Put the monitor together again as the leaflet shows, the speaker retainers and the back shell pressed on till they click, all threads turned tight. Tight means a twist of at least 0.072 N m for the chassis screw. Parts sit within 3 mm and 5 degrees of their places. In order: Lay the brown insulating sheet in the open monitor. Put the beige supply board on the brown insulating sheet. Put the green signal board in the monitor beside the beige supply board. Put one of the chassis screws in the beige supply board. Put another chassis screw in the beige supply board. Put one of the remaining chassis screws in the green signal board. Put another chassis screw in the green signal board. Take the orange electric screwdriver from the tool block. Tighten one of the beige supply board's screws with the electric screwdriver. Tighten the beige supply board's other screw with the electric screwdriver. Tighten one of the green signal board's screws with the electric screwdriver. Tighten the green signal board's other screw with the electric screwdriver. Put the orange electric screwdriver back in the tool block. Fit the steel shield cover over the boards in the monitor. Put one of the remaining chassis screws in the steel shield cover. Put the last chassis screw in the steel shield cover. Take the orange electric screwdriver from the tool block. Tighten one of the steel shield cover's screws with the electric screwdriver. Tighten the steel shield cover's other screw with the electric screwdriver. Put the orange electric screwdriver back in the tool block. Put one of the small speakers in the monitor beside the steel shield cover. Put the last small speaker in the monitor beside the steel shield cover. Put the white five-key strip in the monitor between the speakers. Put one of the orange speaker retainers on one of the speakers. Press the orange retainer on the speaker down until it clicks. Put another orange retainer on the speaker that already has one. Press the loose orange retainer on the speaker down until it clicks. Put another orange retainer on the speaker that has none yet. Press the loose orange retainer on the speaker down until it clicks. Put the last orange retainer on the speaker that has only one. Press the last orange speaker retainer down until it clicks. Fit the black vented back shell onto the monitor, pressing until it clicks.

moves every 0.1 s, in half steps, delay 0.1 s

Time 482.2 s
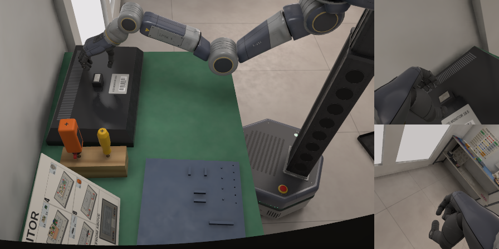C553 R573718686500600500458500591005t518533606i518561608m507543574r490540566l478539560e615686593 L440698461493600502600508494051t515486625i522421626m503420626r487420622l472418609e541679449

L603478516508516525500
L607478517508516525500
L607478517507516527500
L607478517507516527500
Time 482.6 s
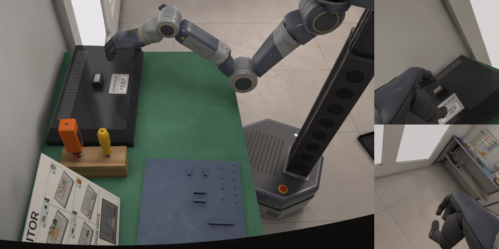C553 R573718686500600500458500591005t518533606i518561608m507543574r490540566l478539560e615686593 L461693466475596509595527484051t515486625i522421626m503420626r487420622l472418609e560696448

L607478519505516526500
L603478518503516528500
L599480519503516526500
L583484515502512521500
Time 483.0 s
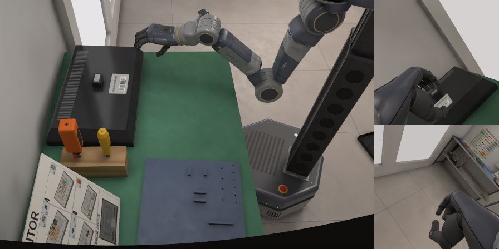C553 R573718686500600500458500591005t518533606i518561608m507543574r490540566l478539560e615685594 L483687470456588516585547475051t515486625i522421626m503420626r487420622l472418609e583706447

L559488510502508517500
L536494506501506511500
L516498500
hold
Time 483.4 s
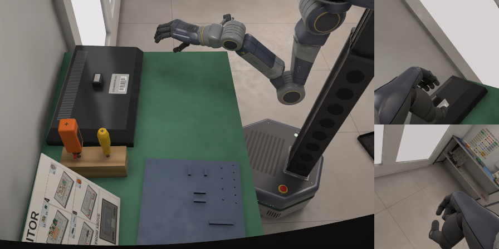C553 R573718686500600500458500591005t518533606i518561608m507543574r490540566l478539560e615685594 L496684473446582520576558470051t515486625i522421626m503420626r487420622l472418609e600708448

hold
hold
hold
hold
L499500498
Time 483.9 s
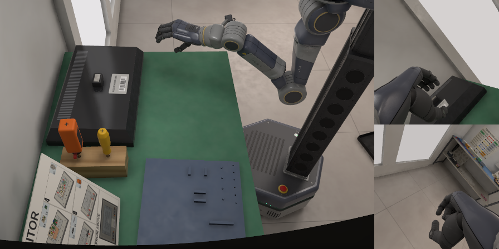C553 R573718686500600500458500591005t518533606i518561608m507543574r490540566l478539560e615685594 L496684473446582521576558470051t515486625i522421626m503420626r487420622l472418609e601708448

L499502498
hold
hold
hold
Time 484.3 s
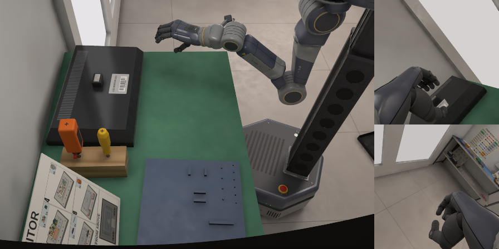C553 R573718686500600500458500591005t518533606i518561608m507543574r490540566l478539560e615685594 L496684473446582521576558470051t515486625i522421626m503420626r487420622l472418609e601708448

hold
hold
hold
hold
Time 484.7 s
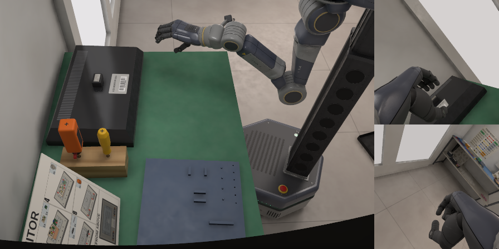C553 R573718686500600500458500591005t518533606i518561608m507543574r490540566l478539560e615685594 L496684473446582521576558470051t515486625i522421626m503420626r487420622l472418609e601708448

hold
hold
hold
hold
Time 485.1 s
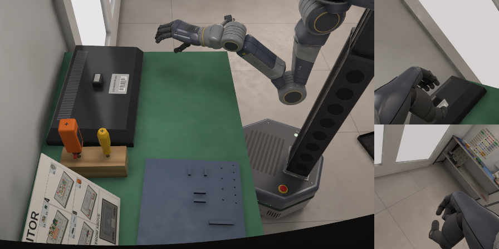C553 R573718686500600500458500591005t518533606i518561608m507543574r490540566l478539560e615685594 L496684473446582521576558470051t515486625i522421626m503420626r487420622l472418609e601708448

done
